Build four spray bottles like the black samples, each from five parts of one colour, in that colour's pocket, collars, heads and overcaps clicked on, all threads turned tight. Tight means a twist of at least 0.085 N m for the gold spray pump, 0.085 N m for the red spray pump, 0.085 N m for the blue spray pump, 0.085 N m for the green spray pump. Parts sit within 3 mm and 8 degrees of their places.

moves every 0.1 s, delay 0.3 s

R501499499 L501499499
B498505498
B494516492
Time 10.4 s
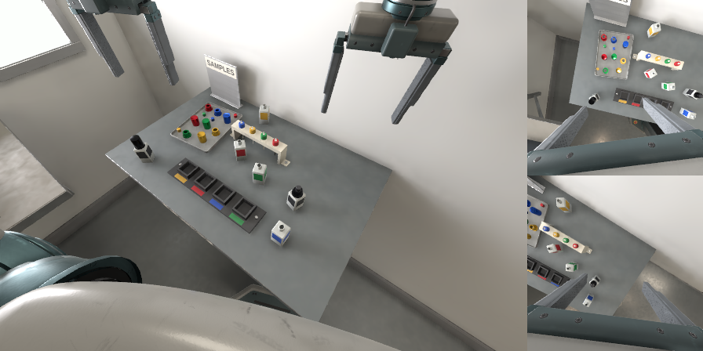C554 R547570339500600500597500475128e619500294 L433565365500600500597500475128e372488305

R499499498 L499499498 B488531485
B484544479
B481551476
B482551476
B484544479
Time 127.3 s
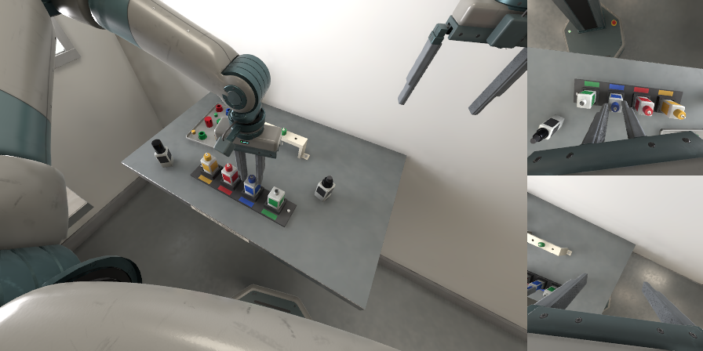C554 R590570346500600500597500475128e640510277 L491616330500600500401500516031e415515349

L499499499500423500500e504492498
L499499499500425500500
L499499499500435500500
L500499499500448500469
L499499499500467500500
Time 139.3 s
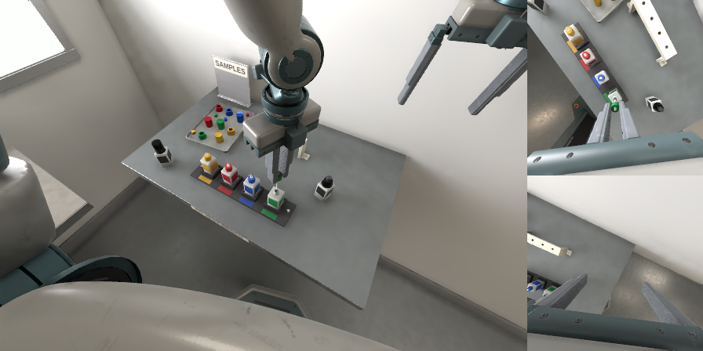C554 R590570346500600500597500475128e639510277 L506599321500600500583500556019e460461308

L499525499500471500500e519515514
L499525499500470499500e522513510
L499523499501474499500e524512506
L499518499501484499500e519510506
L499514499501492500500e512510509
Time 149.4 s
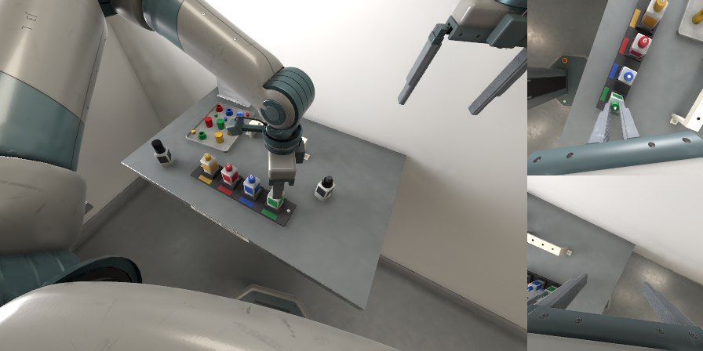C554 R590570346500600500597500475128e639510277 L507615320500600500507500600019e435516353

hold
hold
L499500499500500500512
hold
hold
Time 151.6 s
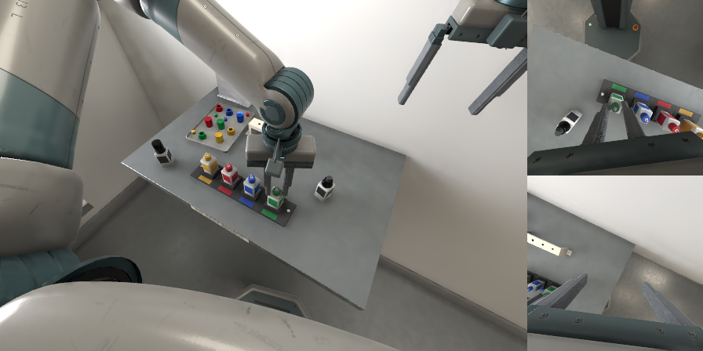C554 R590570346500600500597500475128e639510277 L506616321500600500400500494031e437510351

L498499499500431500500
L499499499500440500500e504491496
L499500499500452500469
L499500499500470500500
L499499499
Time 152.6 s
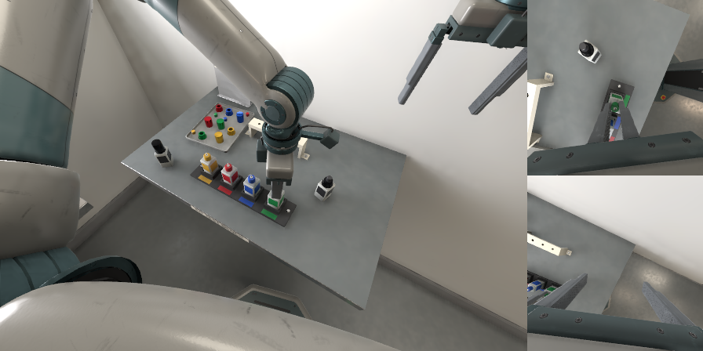C554 R590570346500600500597500475128e639509277 L506615321500600500493500400019e440503348

L499500500500560500500
L499499499500567500500
L499499499500570500500e496512505
L499499499500571500500
L499500499500571500500
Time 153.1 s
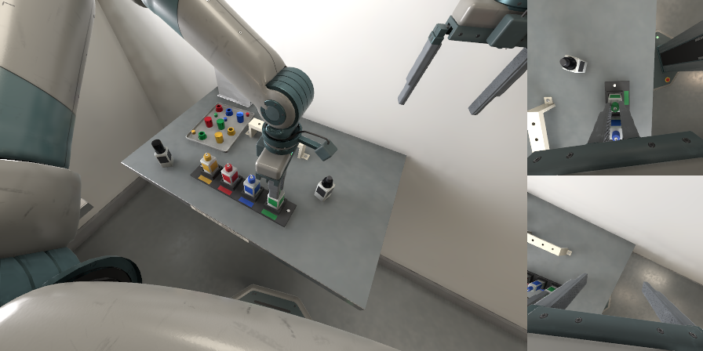C554 R590570346500600500597500475128e639510277 L506616321500600500451500413019e439505349

L500500499500571500500e496511504
L499500499500571500500
L500499499500571500500
L500499499500571500500e496510504
L499499499500571500500
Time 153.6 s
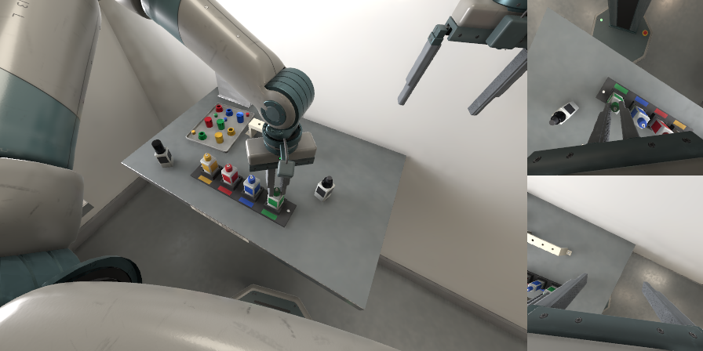C554 R590570346500600500597500475128e639510277 L506616321500600500400500494019e437510351

L499499499500571500500e497509503
L499499498500572500500
L499500498500571500500e498509503
L499500498500562500500
L500500499500549500500
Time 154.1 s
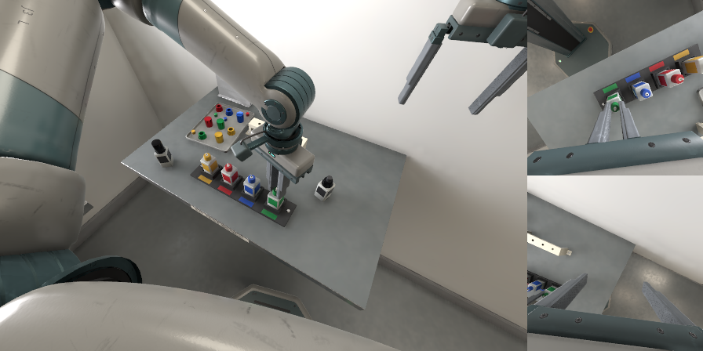C554 R590570346500600500597500475128e639509277 L507615321500600500440500580020e436513352

L500500499500531500500
hold
hold
hold
hold
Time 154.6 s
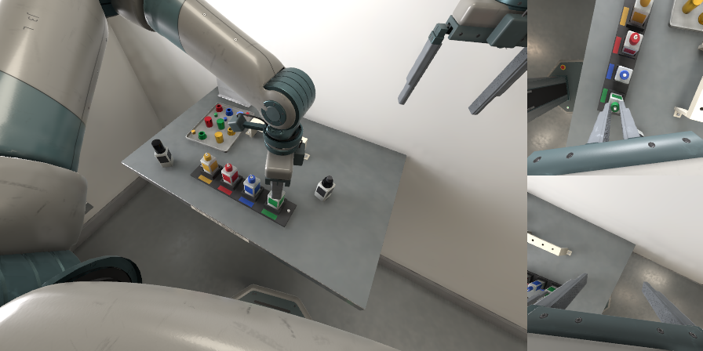C554 R590570346500600500597500475128e639509277 L507615320500600501517499599019e436516353

L499499499500500500512
hold
hold
hold
L499500499500498500500
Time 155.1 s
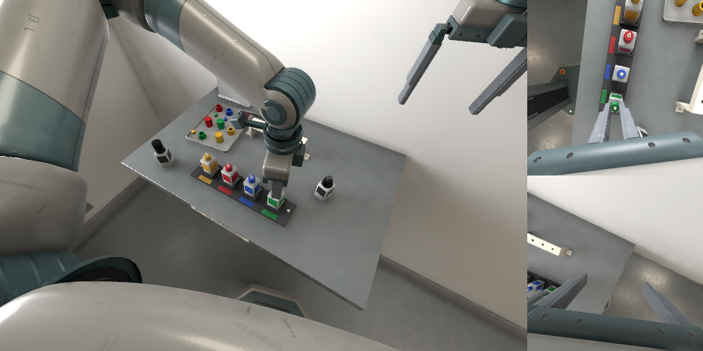C554 R590570346500600500597500475128e639510277 L507615320500600500521500598030e435516353

L499500499500486500500
L499500499500471499500e500497499
L499499499500454499500
L499499500500443499500
L499499500500436500500e502493498
L499499500500433500500
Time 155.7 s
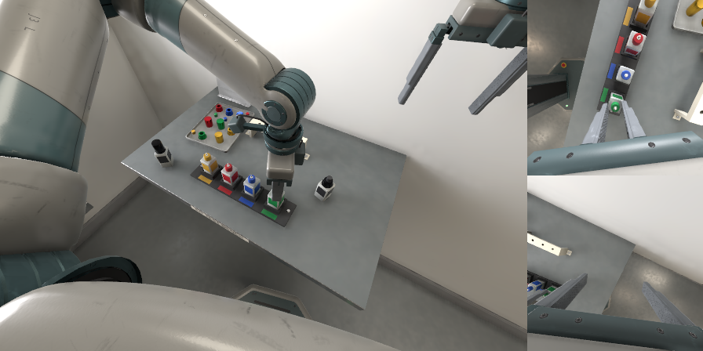C554 R590570346500600500597500475128e639510277 L507616320500600500503500600031e436516353

L499499500500433500500
L499499499500434500500e503493497
L499499499500443500500
L499499499500455500469
L499499499500472500500
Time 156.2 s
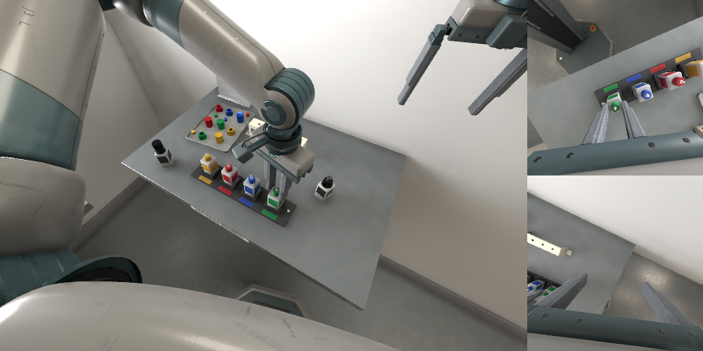C554 R590570346500600500597500475128e639510277 L507616321500600500423500564031e436513352

hold
L499500499500495500500
L499500499500501500500
L499500499500514500500
L499500499500529500500e499503501
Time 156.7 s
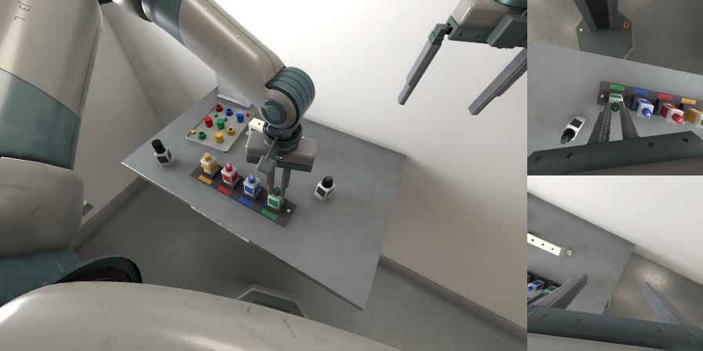C554 R590570346500600500597500475128e639510277 L507615321500600500402500520019e437511351

L499500499500546500500
L499500499500557500500
L499500499500565500500e497509504
L499500499500567499500
L500500499500568499500
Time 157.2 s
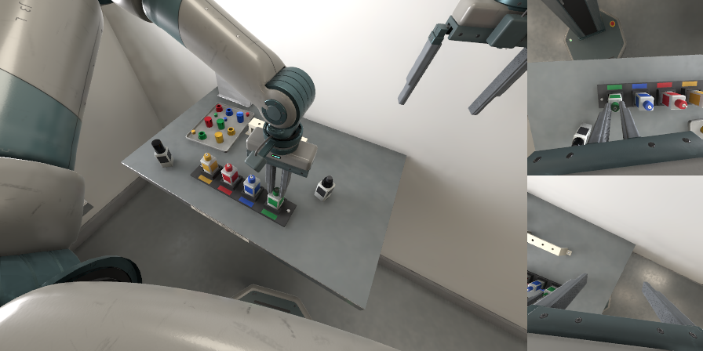C554 R590570346500600500597500475128e639510277 L507615321500600500413500550020e437512351

L500499498500567500500e497509503
L500499498500558500500
L499499498500546500500
L499499498500529500500
L499499499500515500500
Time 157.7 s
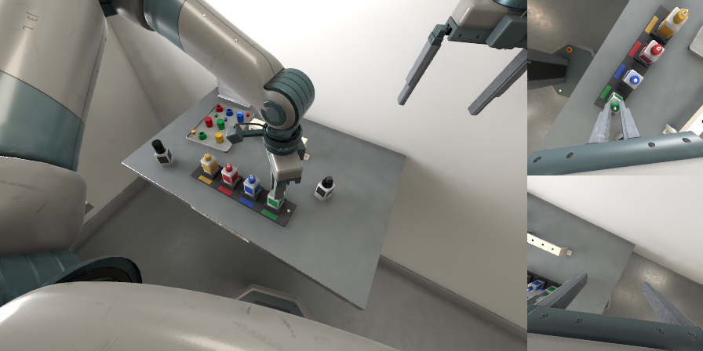C554 R590570346500600500597500475128e640510277 L507616320500600500488500599020e436515353

hold
L499500499500502500500
hold
hold
L499500499500500500512
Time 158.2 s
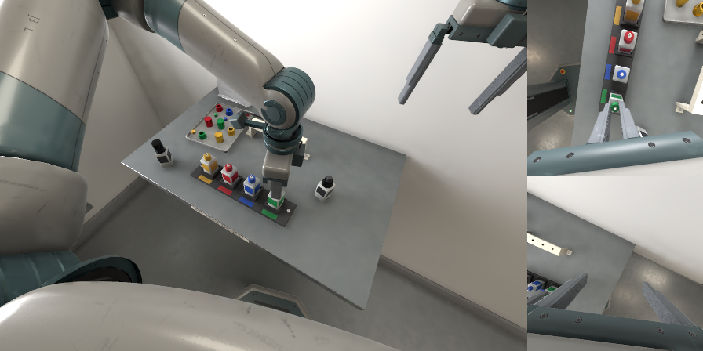C554 R590570346500600500597500475128e639509277 L507615320500600500521500598019e435517353

hold
hold
hold
L499499499500492500500
L499499499500479500500e501496499
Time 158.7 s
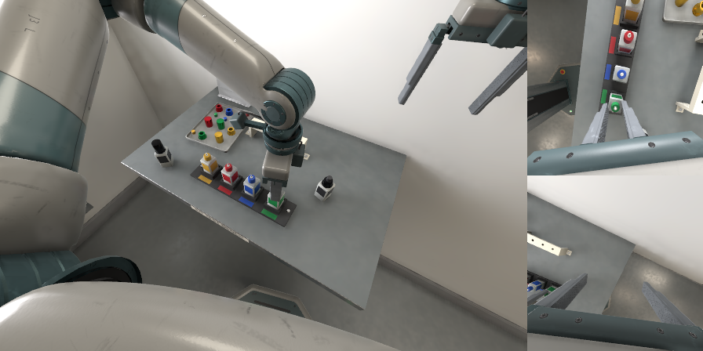C554 R590570346500600500597500475128e639509277 L507616320500600500521500598031e435517353

L499499499500462500500
L500499500500448499500
L500499500500439499500e501494498
L499499500500435499500
L499499500500433500500
L498499499500433500500e503492497
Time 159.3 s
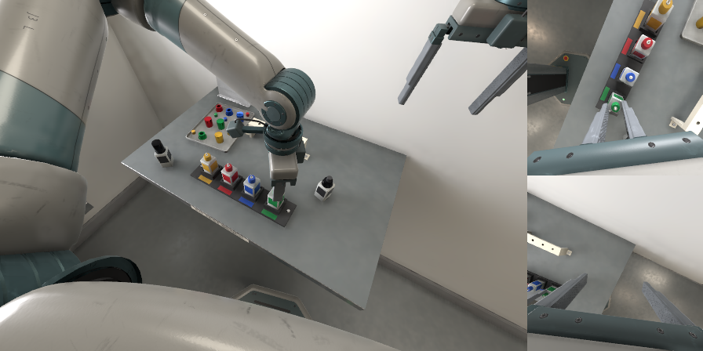C554 R590570346500600500597500475128e639510277 L507616320500600500487500599031e436515353

L499499499500438500500
L499499499500448500500
L499499499500463500469
L499500500500479500500
hold
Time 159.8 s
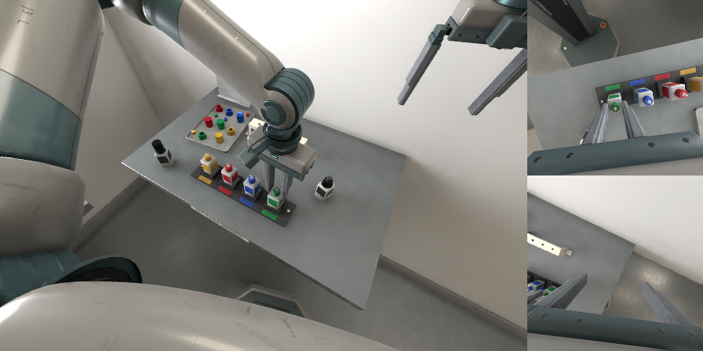C554 R590570346500600500597500475128e640510277 L507616321500600500413500550031e436512352

hold
L499500499500507500500
L499500499500521500500e500502500
L500500499501538500500
L500500499501553500500
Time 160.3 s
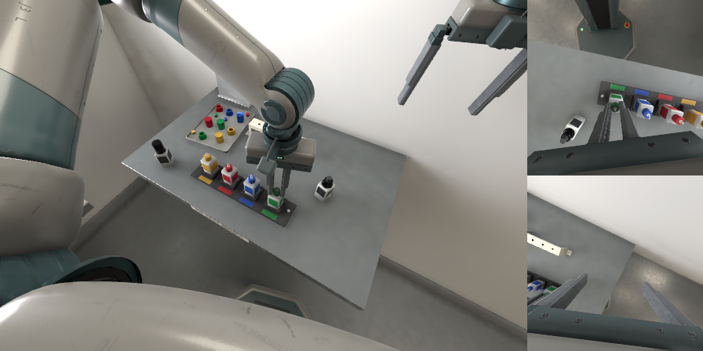C554 R590570346500600500597500475128e640510277 L507616321500600500402500519019e437512351

L500500498500563500500e498510504
L500499498500567500500
L500499499500567500500e496510504
L500499499500568500500e497508503
L499500498499563500500
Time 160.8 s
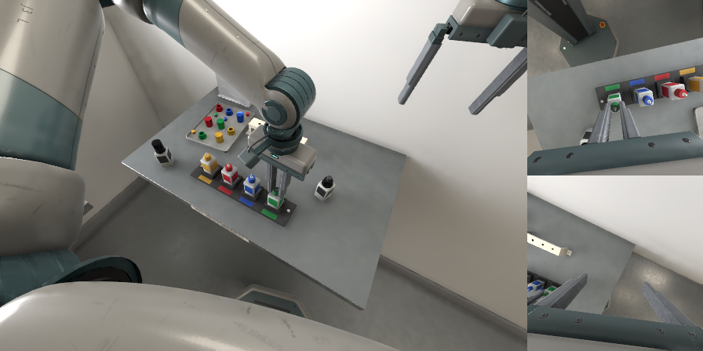C554 R590570346500600500597500475128e639509277 L507615321500600500424499565020e437513352

L499500498499553500500
L499500498500538500500
hold
hold
hold
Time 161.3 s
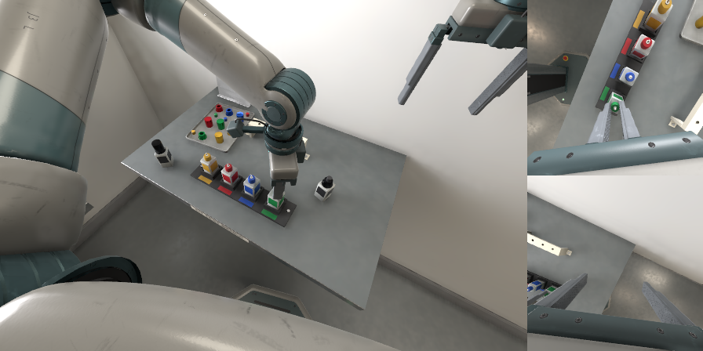C554 R590570346500600500597500475128e639510277 L507616320500600500503500600020e436516353

hold
hold
L499499499499501500512
hold
hold
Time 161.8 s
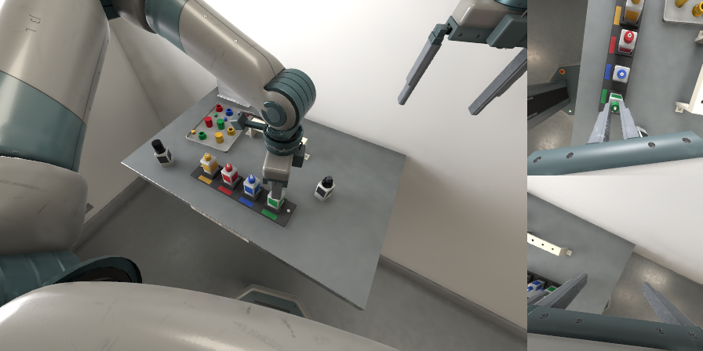C554 R590570346500600500597500475128e639510277 L507616320500600501521499598019e436517353

hold
L499496499
L499490499
L498482501501497500500e493487496
L497474504501493500500e490481493
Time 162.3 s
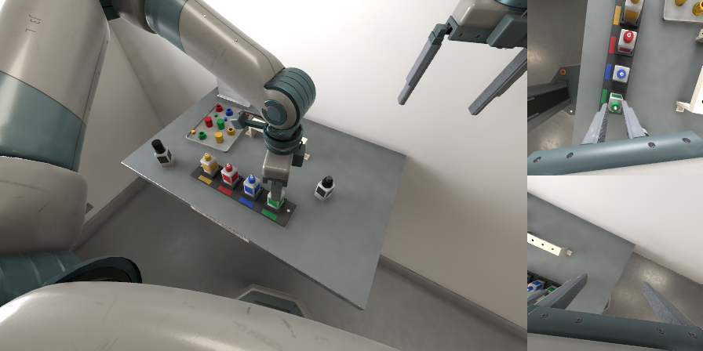C554 R590570346500600500597500475128e639510277 L507616320500600500522500598031e435517353

L492473513500485500500e480482492
L485478527500475500500e468488492
L477487542500463500507e458496493
L470497554500452500500e455502493
L467504561500444500500e456507494
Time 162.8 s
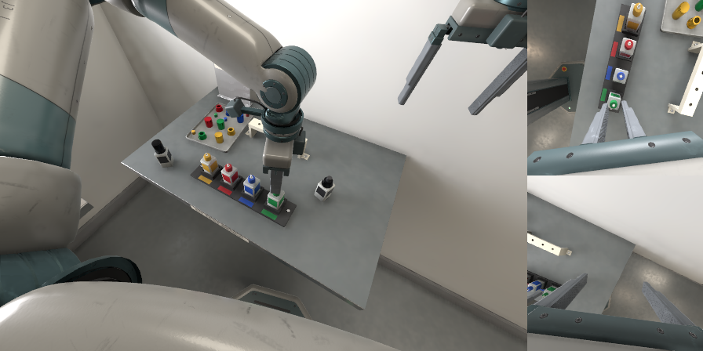C554 R590570346500600500597500475128e639510277 L506608323500600500512500599031e432512351

L466509563500438500500e460509494
L466511563501434500500e466510495
L466512563501431500500e472509495
L466512563501430500500e477509496
L466512563501430500500e482509497
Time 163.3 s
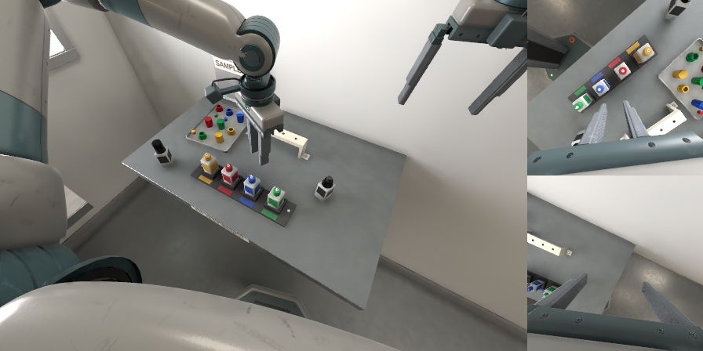C554 R590570346500600500597500475128e640510277 L494608345500600499443501582038e415512348

L466513563501432501500e488510499
L467513564501435501500e493511501
L468514561501440501500
L470515558501447500500e495522505
L475516548501457500500e496525506
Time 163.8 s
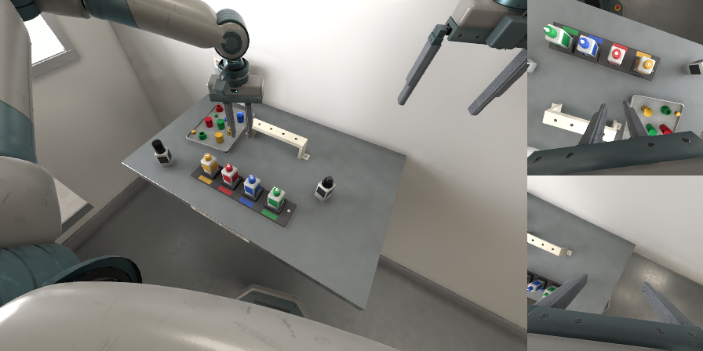C554 R590570346500600500597500475128e640510277 L481613371500600499400500499038e405515346

L481518534501468500500
L489516521501480501500
L495513509501489501500
L498509503
hold
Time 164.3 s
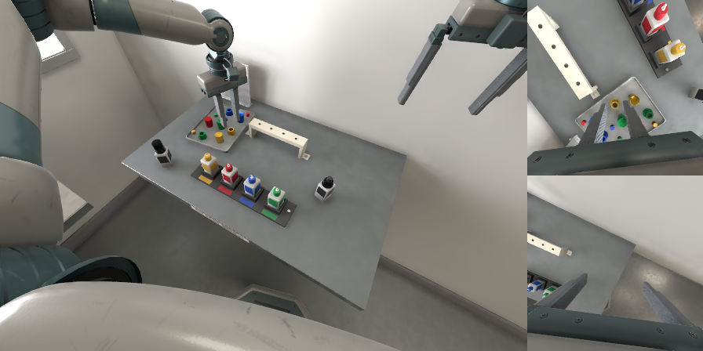C554 R590570345500600500597500475128e640510277 L470620392501600499422500438038e403523347

hold
L500500499501500500500
hold
hold
hold
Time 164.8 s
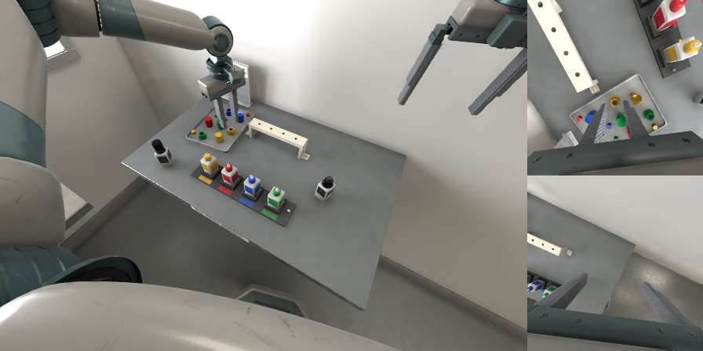C554 R590570345500600500597500475128e640510277 L469623393500600500426500433038e403526348

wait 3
L501498499
hold
hold
L500499499
hold
hold
L500497499
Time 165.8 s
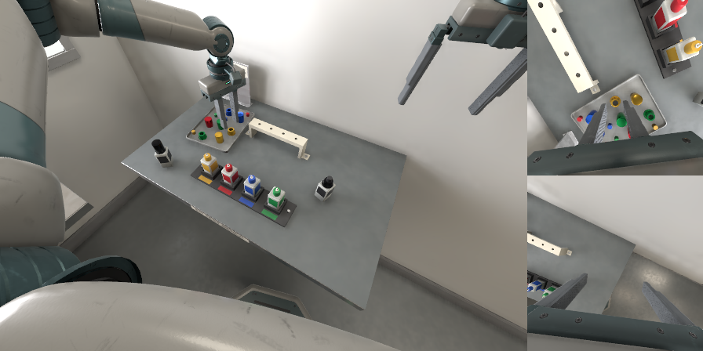C554 R590570345500600500597500475128e640510277 L470623393500600500426500433038e403525348

L499495498
L500497499
L499501499
L500503499
hold
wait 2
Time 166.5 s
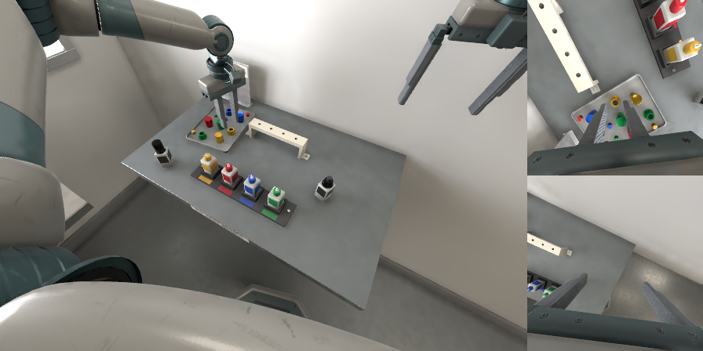C554 R590570346500600500597500475128e640510277 L470622393500600500426500433038e403525348

hold
L499496499
L499494499
L500496499
L500501499
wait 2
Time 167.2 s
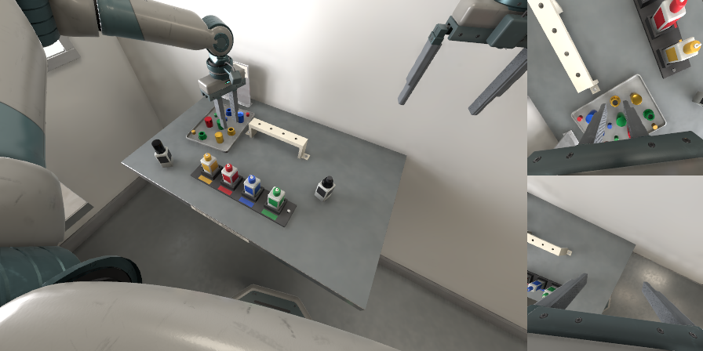C554 R590570345500600500597500475128e640510277 L469622393500600500426500433038e403525348

hold
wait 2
L500496498
L499495498
L499497499
L499501499
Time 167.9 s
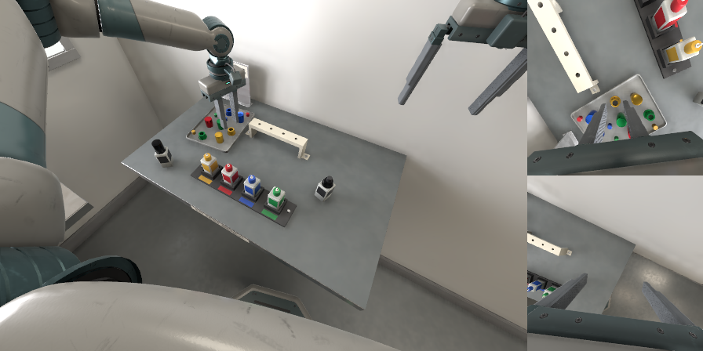C554 R590570345500600500597500475128e640510277 L470623393500600500426500433038e403526348

L500503499
L500502499
hold
hold
hold
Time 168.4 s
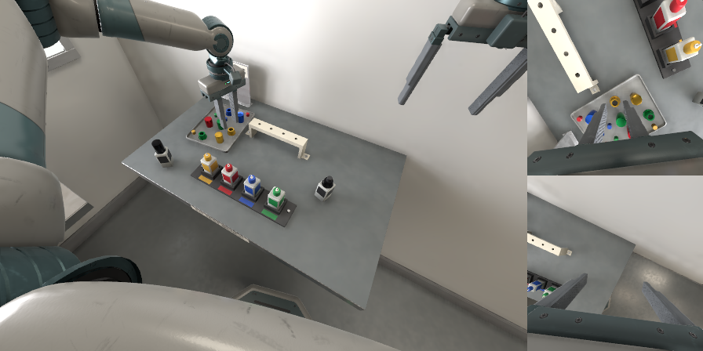C554 R590570346500600500597500475128e640510277 L469623393500600500426500433038e403526348

L500496499
L500494499
L500496499
L499501499
L499503499
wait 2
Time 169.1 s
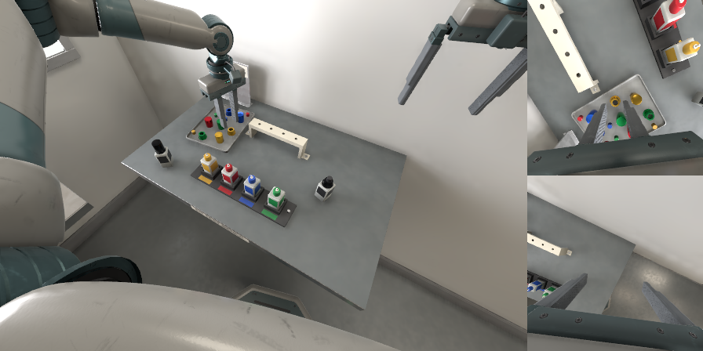C554 R590570345500600500597500475128e640510277 L470622393500600500426500433038e403526348

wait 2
L500496499
L500494499
L500496499
L500501499e503500501
Le504501502
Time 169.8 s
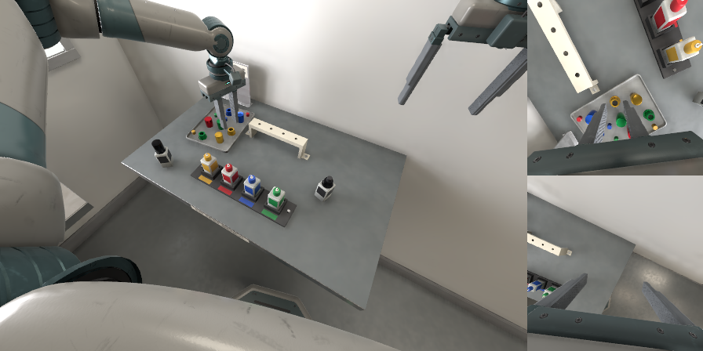C554 R590570345500600500597500475128e640510277 L469623393500600500426500433038e403526348

L500502499
L500500499
hold
hold
hold
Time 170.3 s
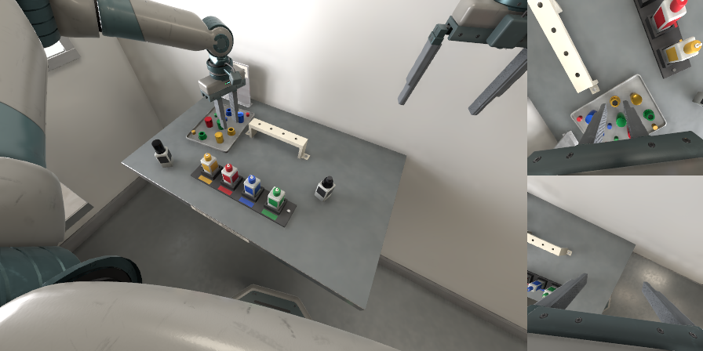C554 R590570346500600500597500475128e640510277 L469623393500600500426500433038e403526348

L500496499
L500494499
L500496499
L500501499
hold
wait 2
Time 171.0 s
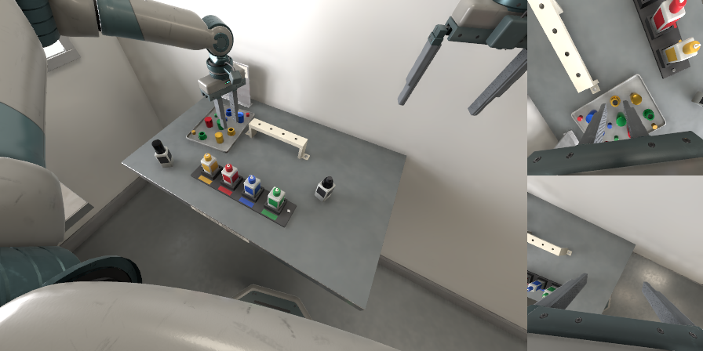C554 R590570345500600500597500475128e640510277 L470622393500600500426500433038e403525348

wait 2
L500503499
L500507499
L500513499
L500517499
L500517498
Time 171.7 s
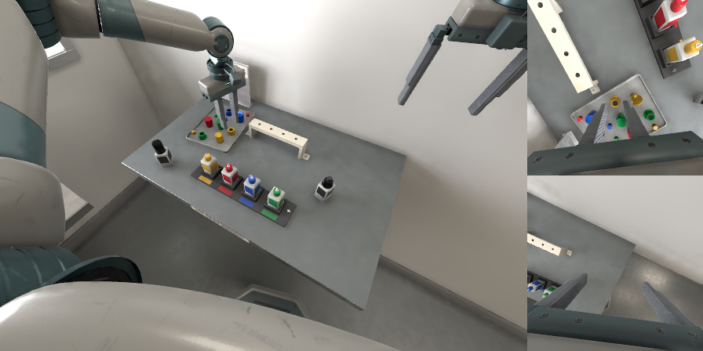C554 R590570345500600500597500475128e640510277 L470623393500600500426500433038e403526348

L500515498e504508503
L500511499e505506503
L500507499e504504502
Le504503502
L499501499500500500462
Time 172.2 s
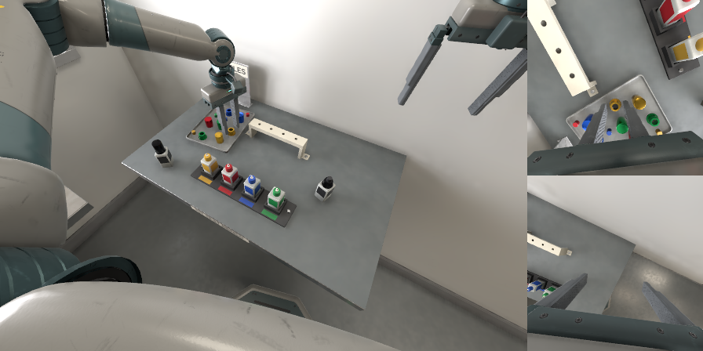C554 R590570345500600500597500475128e640510277 L470630393500600500426500433038e404530349

hold
hold
hold
L500498499
L500493499500499499500
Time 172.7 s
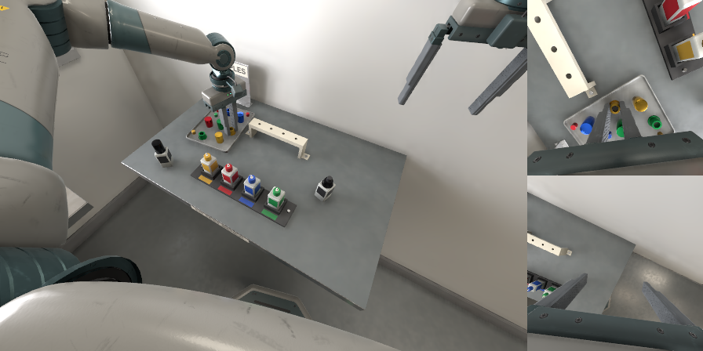C554 R590570345500600500597500475128e640510277 L470631393500600500426500433022e404530350

L500486498500496499500
L498473494500484500500
L497463487500468500500e494476492
L494458477500453500500e490469488
L492460468499443500500e486467484
L490467461499437500500e483469482
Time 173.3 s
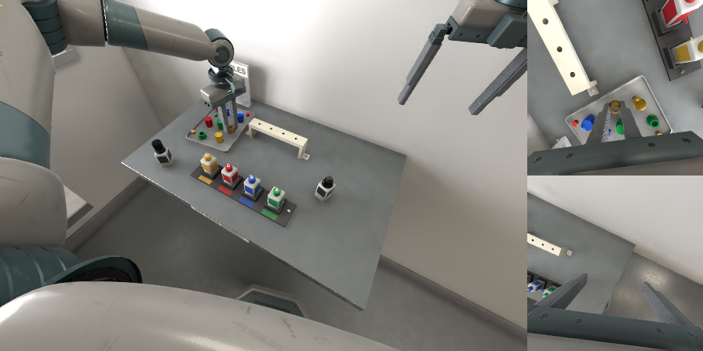C554 R590570345500600500597500475128e640510277 L469628393500600500430500429023e403528349

L490473458499435500500e484472482
L489478456499434500500e485473482
L489481455499434500500e486475482
L489483454499434500500e486476481
L488484453498434500500e486477480
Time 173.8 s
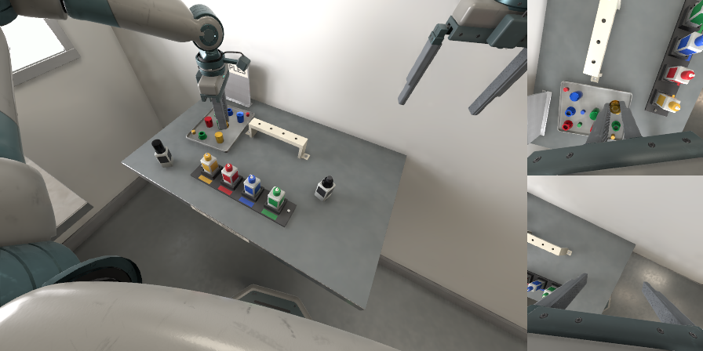C554 R590570346500600500597500475128e640510277 L467613381501600501499501400023e396515342

L488486451498436500500e481489482
L488488450498439500500e472508486
L489493456499449500500e470523492
L491499465499461500500e475528497
L494505478499475500500e484526501
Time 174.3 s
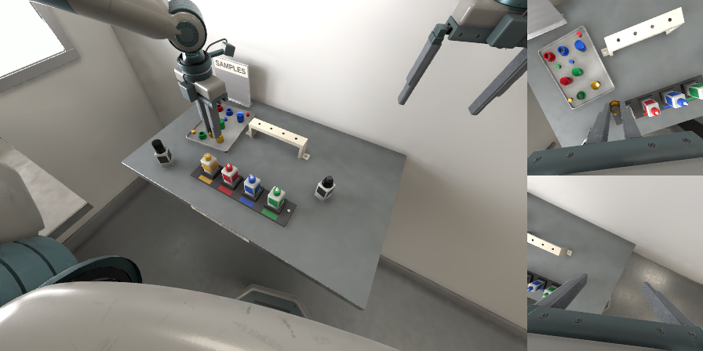C554 R590570346500600500597500475128e640510277 L462606363500600501579500439023e389505333

L497507488500486500500e492521503
L499506495e497515504
hold
L500501498500499500500
hold
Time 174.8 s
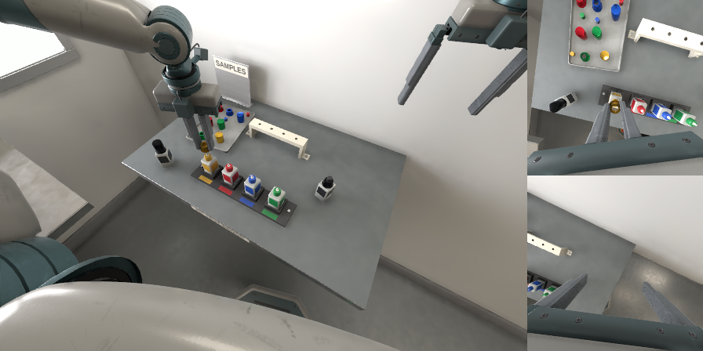C554 R590570346500600500597500475128e640510277 L459606350500600500599500488023e380514331

hold
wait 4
L500502499
L500505499
L499508498
L499509499
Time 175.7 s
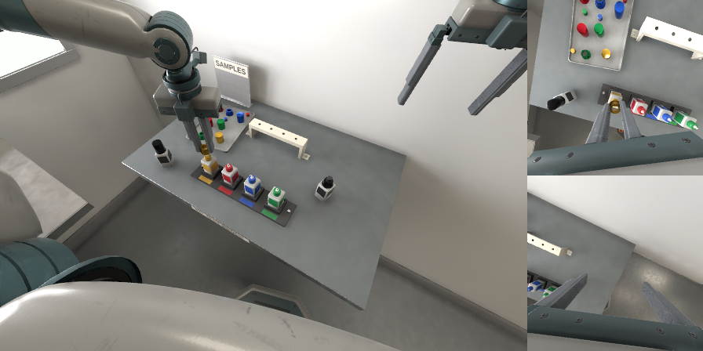C554 R590570346500600500597500475128e640510277 L459607350500600500599500490023e379516332

L499508499
L500507499
L500506499
L500505499
L500504499
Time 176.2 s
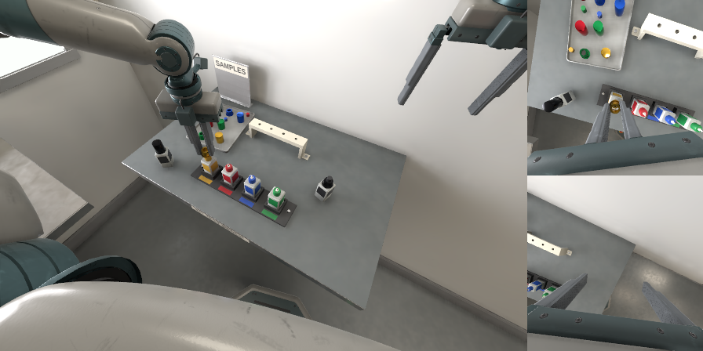C554 R590570346500600500597500475128e640510277 L459611350500600500599500490023e379517332

L500503499
L500502498
hold
hold
hold
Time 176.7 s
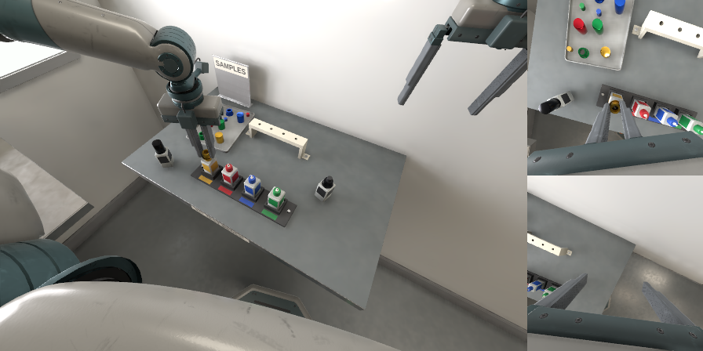C554 R590570346500600500597500475128e640510277 L459613350500600500599500490023e379519333

L500503499
L500506499
L500509499
L500510499
L500511499
L500511499
